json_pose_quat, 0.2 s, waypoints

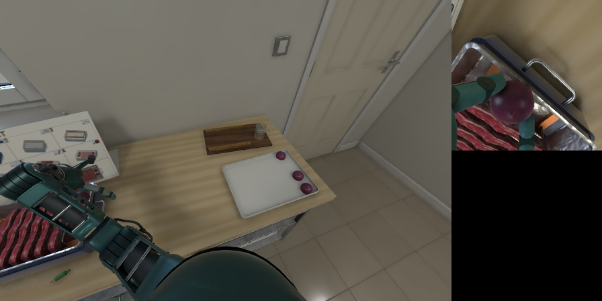R 378 490 113, 7 9 -99, -85 -52 -11, 91, tips 0 -34 153, 80 46 146, -30 18 152. Base. Head 0 47. Camera 110 0 639, 68 0 -73, 0 -100 0
{"arm": {"position": [0.378, 0.490, 0.113], "rotation": [0.057, -0.871, 0.488, -0.009], "gripper": 0.091, "thumb": [0.000, -0.034, 0.153], "index": [0.080, 0.046, 0.146], "middle": [-0.030, 0.018, 0.152]}, "base": [0.000, 0.000, 0.000], "head": [-0.001, 0.821]}

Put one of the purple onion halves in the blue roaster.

{"arm": {"position": [0.365, 0.519, 0.110], "rotation": [0.067, -0.891, 0.450, -0.006], "gripper": 0.076, "thumb": [0.000, -0.025, 0.150], "middle": [-0.019, 0.011, 0.149]}}
